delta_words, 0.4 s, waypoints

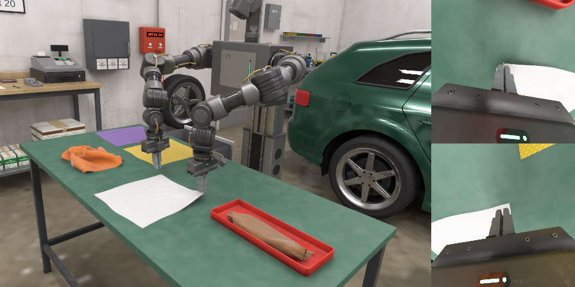R -218 542 1318, 9 100 1, 72 -7 69, 4. L -23 543 1121, 1 100 8, -72 7 -69, 2. Base. Camera 1389, 2 31 95, 100 -5 0

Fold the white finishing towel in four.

R right 8 down 15 near 8 tipnear 2 tipleft 2 open 26 L right 0 close 2 B500500500
